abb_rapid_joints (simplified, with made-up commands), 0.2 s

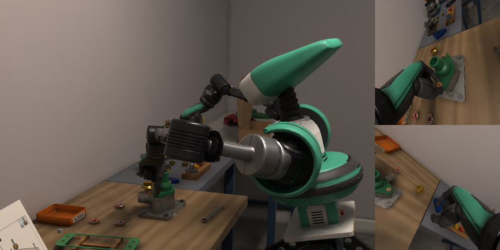R joints 121 72 -80 129 -99 87 -123, 465 -214 205, -1 1 -100, 100 1 -1, 14, tips 15 26 124, 15 67 125, 6 44 74, -10 40 66, -21 39 60. L joints 129 50 -113 117 99 -44 6, 487 58 91, 1 0 -100, -53 85 0, 3, tips 15 -33 125, 16 -60 125, 7 -44 74, -10 -40 66, -21 -39 59. Torso joints 164. Base. Camera -102 1554 575, 31 -94 -17, -95 -31 1
T_ROB_R: MoveAbsJ [120.6,71.7,-79.6,128.8,-99.1,87.1,-123.3], v10, fine, tool0;
T_ROB_R: g_MoveTo 14.1;
T_ROB_R: Set_thumb [14.6,26.2,124.2];
T_ROB_R: Set_index [15.0,67.1,125.2];
T_ROB_R: Set_middle [6.1,43.6,74.1];
T_ROB_R: Set_ring [-9.7,40.2,66.1];
T_ROB_R: Set_little [-21.4,39.3,59.7];
T_ROB_L: MoveAbsJ [128.8,50.4,-112.6,117.2,98.9,-43.7,6.3], v10, fine, tool0;
T_ROB_L: g_MoveTo 3.4;
T_ROB_L: Set_thumb [15.1,-33.4,124.7];
T_ROB_L: Set_index [15.7,-60.2,125.3];
T_ROB_L: Set_middle [6.7,-43.5,74.1];
T_ROB_L: Set_ring [-9.7,-40.0,65.8];
T_ROB_L: Set_little [-21.4,-39.1,59.3];
Set_torso [164.4];
Set_base [0.0,0.0,0.0];

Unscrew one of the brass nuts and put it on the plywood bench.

T_ROB_R: MoveAbsJ [120.6,71.8,-79.6,128.9,-99.1,87.1,-123.3], v10, fine, tool0;
T_ROB_R: g_MoveTo 14.3;
T_ROB_R: Set_thumb [14.7,26.1,124.3];
T_ROB_R: Set_index [14.7,67.2,125.4];
T_ROB_R: Set_middle [6.0,43.4,73.2];
T_ROB_R: Set_ring [-9.8,40.2,66.2];
T_ROB_R: Set_little [-21.2,39.3,59.8];
T_ROB_L: MoveAbsJ [133.6,49.0,-116.8,120.6,89.3,-43.2,25.8], v100, fine, tool0;
T_ROB_L: g_MoveTo 1.8;
T_ROB_L: Set_thumb [15.1,-35.4,124.7];
T_ROB_L: Set_index [15.7,-59.2,125.3];
T_ROB_L: Set_middle [6.6,-43.1,73.8];
T_ROB_L: Set_ring [-9.7,-40.1,65.7];
T_ROB_L: Set_little [-21.3,-39.5,59.2];
Set_base [-0.1,-0.1,0.0];
